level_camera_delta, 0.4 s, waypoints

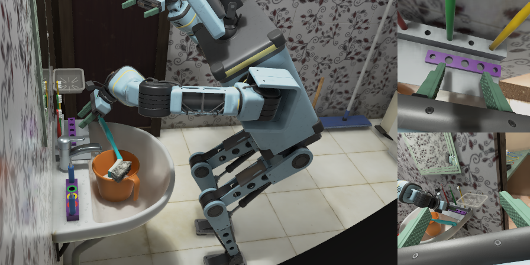R -170 700 1742, -60 7 -80, -80 2 60, 110. L -303 962 1317, -65 74 -17, -25 0 97, 57. Base. Camera 1027, 7 59 80, 99 -12 0

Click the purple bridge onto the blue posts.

R500500500 L467541493500500500500 B500500500
